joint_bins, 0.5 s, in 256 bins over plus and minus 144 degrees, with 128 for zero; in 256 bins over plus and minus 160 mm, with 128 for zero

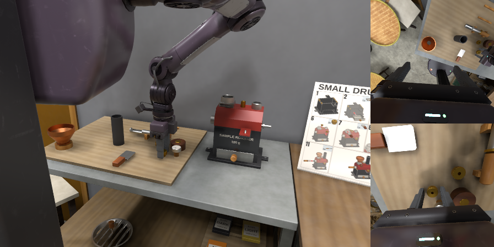R joints 84 27 -123 91 -54 -5 -102, 448 -135 29, 0 1 -100, 97 -25 0, 40. L joints 138 40 -130 110 -73 31 152, 462 212 352, 0 0 -100, 0 -100 0, 110. Torso joints 839. Base. Camera -337 -254 439, 93 5 -36, 6 -100 2

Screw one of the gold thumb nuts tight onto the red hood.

129 129 128 129 127 128 128 0 128 128 128 128 128 128 128 255 128 128 128 128
